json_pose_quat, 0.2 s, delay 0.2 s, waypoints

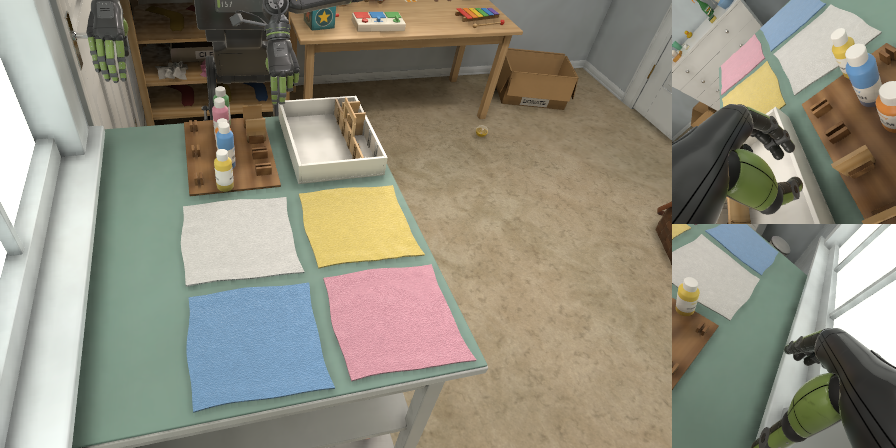R 500 -298 1062, 0 0 -100, 100 0 0, 96, tips 15 -12 123, 21 106 124, 4 106 125, -13 107 122, -28 104 102. L 478 62 952, 2 0 -100, -100 -6 -2, 28, tips 15 -26 124, 24 -68 125, 6 -68 125, -10 -40 66, -22 -39 59. Base. Camera 1691 -54 1682, -69 18 -70, 18 98 7
{"right": {"position": [0.500, -0.298, 1.062], "rotation": [0.001, -0.707, -0.707, 0.000], "gripper": 0.096, "thumb": [0.015, -0.012, 0.123], "index": [0.021, 0.106, 0.124], "middle": [0.004, 0.106, 0.125], "ring": [-0.013, 0.107, 0.122], "little": [-0.028, 0.104, 0.102]}, "left": {"position": [0.478, 0.062, 0.952], "rotation": [0.005, -0.729, 0.685, -0.008], "gripper": 0.028, "thumb": [0.015, -0.026, 0.124], "index": [0.024, -0.068, 0.125], "middle": [0.006, -0.068, 0.125], "ring": [-0.010, -0.040, 0.066], "little": [-0.022, -0.039, 0.059]}, "base": [0.000, 0.000, 0.000]}

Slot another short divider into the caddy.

{"left": {"position": [0.479, 0.013, 0.937], "rotation": [0.004, -0.729, 0.685, -0.001], "gripper": 0.027, "index": [0.024, -0.067, 0.125], "little": [-0.021, -0.039, 0.058]}}
